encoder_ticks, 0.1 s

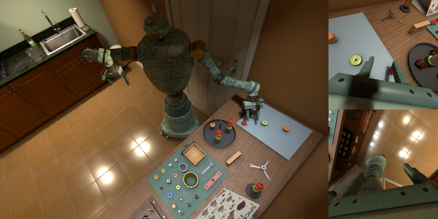R joints 135 53 -96 112 -106 133 -166, 365 -240 1281, 0 0 -100, 0 -100 0, 110. L joints 1 25 51 100 74 -95 -3, 382 609 941, 68 9 -73, 14 -99 1, 50. Torso joints 385. Base. Camera 1042 301 1980, -55 -24 -80, -16 97 -19
3584,2646,959,3318,844,3558,154,110,2058,2338,2625,3182,2887,968,2014,50,385,0,0,2048

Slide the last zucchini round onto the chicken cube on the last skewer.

3583,2646,959,3318,844,3557,154,110,2096,2378,2653,3054,2855,1031,1942,50,385,0,0,2048
